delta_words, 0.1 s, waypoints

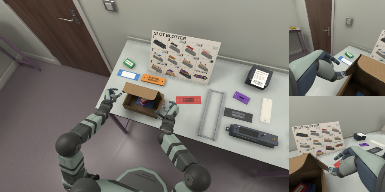R 24 994 390, -38 60 70, 88 0 47, 16, tips 13 20 104, 13 60 106, 5 36 62, -8 34 55. L -265 1005 485, 61 60 52, 65 -1 -76, 15, tips 13 -20 104, 13 -59 106, 6 -37 63, -8 -34 55. Base. Camera 1184, -10 91 41, 99 11 0

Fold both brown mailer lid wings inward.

R right 4 close 1t500499500i500500500m500500500r500500500 L right 4 tipaway 1 tipright 1 open 1t500500500i500500501m500500500r500500500 B499502500
